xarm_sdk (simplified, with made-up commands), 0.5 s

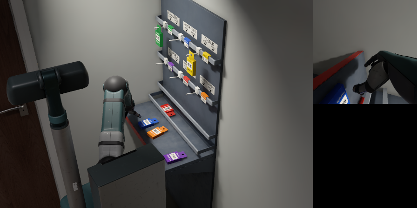R 640 -388 47, 8 -61 -78, 99 12 1, 45, tips 15 6 124, 15 88 126, 6 44 74. Base. Camera -923 346 1287, 72 -40 -57, -51 -86 -3
arm.set_servo_cartesian([640.3, -388.4, 47.1, 179.5, 38.3, 96.5])
arm.set_gripper_position(401)
arm.move_thumb(15.1, 5.5, 124.3)
arm.move_index(15.0, 87.7, 125.5)
arm.move_middle(6.2, 43.8, 73.8)
base.move(0.0, 0.0, 0.0)

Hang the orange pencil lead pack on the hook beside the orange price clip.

arm.set_servo_cartesian([638.8, -388.1, 48.4, 179.4, 38.3, 96.4])
arm.set_gripper_position(398)
arm.move_thumb(15.0, 5.8, 123.5)
arm.move_index(15.0, 87.9, 125.5)
arm.move_middle(6.2, 44.0, 73.9)
base.move(-100.9, 0.1, -0.1)
